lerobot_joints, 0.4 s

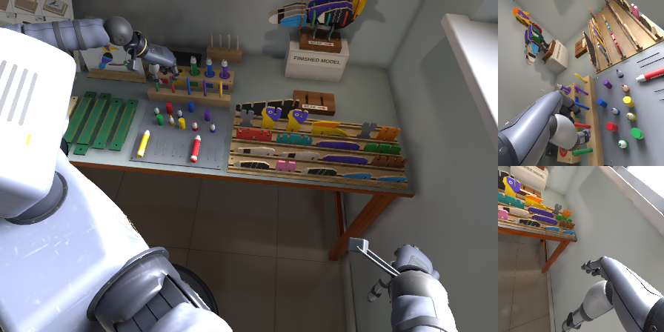R joints 2 127 -25 123 87 -20 39, 436 -427 995, 0 0 -100, 100 0 0, 96, tips 15 -12 123, 21 106 124, 4 106 125, -13 107 122, -28 104 102. L joints 50 80 -57 106 78 -50 -4, 512 402 911, 3 12 -99, -88 46 3, 11, tips 15 -28 124, 15 -66 125, 6 -43 71, -10 -41 64, -22 -40 58. Torso joints 673. Base. Camera 79 -320 1649, 44 34 -83, 69 -72 6
{"right_j1.pos": 2.0, "right_j2.pos": 127.1, "right_j3.pos": -25.5, "right_j4.pos": 123.0, "right_j5.pos": 86.6, "right_j6.pos": -20.1, "right_j7.pos": 39.1, "right_grip.pos": 100, "right_thumb_x.pos": 14.9, "right_thumb_y.pos": -12.0, "right_thumb_z.pos": 123.1, "right_index_x.pos": 21.1, "right_index_y.pos": 105.6, "right_index_z.pos": 124.2, "right_middle_x.pos": 3.9, "right_middle_y.pos": 106.3, "right_middle_z.pos": 125.3, "right_ring_x.pos": -12.6, "right_ring_y.pos": 106.7, "right_ring_z.pos": 121.6, "right_little_x.pos": -28.2, "right_little_y.pos": 104.3, "right_little_z.pos": 102.2, "left_j1.pos": 49.9, "left_j2.pos": 80.5, "left_j3.pos": -56.7, "left_j4.pos": 106.1, "left_j5.pos": 77.9, "left_j6.pos": -50.0, "left_j7.pos": -4.4, "left_grip.pos": 12, "left_thumb_x.pos": 14.9, "left_thumb_y.pos": -28.3, "left_thumb_z.pos": 124.1, "left_index_x.pos": 15.1, "left_index_y.pos": -66.0, "left_index_z.pos": 125.0, "left_middle_x.pos": 6.4, "left_middle_y.pos": -43.4, "left_middle_z.pos": 70.9, "left_ring_x.pos": -9.8, "left_ring_y.pos": -41.1, "left_ring_z.pos": 64.5, "left_little_x.pos": -21.7, "left_little_y.pos": -39.7, "left_little_z.pos": 58.2, "t1.pos": 673.1, "forward.pos": 0.0, "left.pos": 0.0, "turn_left.pos": 0.0}

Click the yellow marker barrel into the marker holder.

{"right_j1.pos": 1.9, "right_j2.pos": 127.0, "right_j3.pos": -25.4, "right_j4.pos": 123.0, "right_j5.pos": 86.4, "right_j6.pos": -20.1, "right_j7.pos": 39.2, "right_grip.pos": 100, "right_thumb_x.pos": 14.9, "right_thumb_y.pos": -12.0, "right_thumb_z.pos": 123.1, "right_index_x.pos": 21.1, "right_index_y.pos": 105.6, "right_index_z.pos": 124.3, "right_middle_x.pos": 3.9, "right_middle_y.pos": 106.3, "right_middle_z.pos": 125.3, "right_ring_x.pos": -12.6, "right_ring_y.pos": 106.7, "right_ring_z.pos": 121.6, "right_little_x.pos": -28.2, "right_little_y.pos": 104.3, "right_little_z.pos": 102.2, "left_j1.pos": 41.2, "left_j2.pos": 88.7, "left_j3.pos": -61.2, "left_j4.pos": 115.4, "left_j5.pos": 85.5, "left_j6.pos": -39.2, "left_j7.pos": -18.8, "left_grip.pos": 12, "left_thumb_x.pos": 14.7, "left_thumb_y.pos": -28.3, "left_thumb_z.pos": 124.2, "left_index_x.pos": 15.0, "left_index_y.pos": -65.6, "left_index_z.pos": 124.9, "left_middle_x.pos": 6.4, "left_middle_y.pos": -43.3, "left_middle_z.pos": 73.6, "left_ring_x.pos": -9.8, "left_ring_y.pos": -40.1, "left_ring_z.pos": 65.8, "left_little_x.pos": -21.6, "left_little_y.pos": -39.7, "left_little_z.pos": 59.4, "t1.pos": 673.1, "forward.pos": 0.0, "left.pos": 0.0, "turn_left.pos": 0.0}
